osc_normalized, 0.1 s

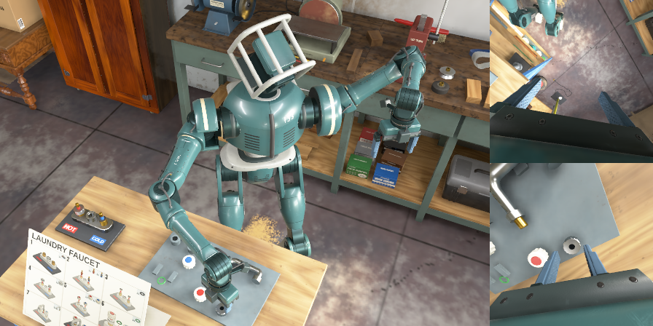R 593 -247 61, -1 0 -100, 82 57 -1, 46. L 310 354 325, 0 0 -100, 0 100 0, 110. Base. Camera 1277 -284 1384, -68 12 -72, 17 98 -1

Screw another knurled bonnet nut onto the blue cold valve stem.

[0.000, 0.000, -0.022, 0.000, 0.000, 0.000, 0.16, 0.000, 0.000, 0.000, 0.000, 0.000, 0.000, -1.00, 0.000, 0.000, 0.000]
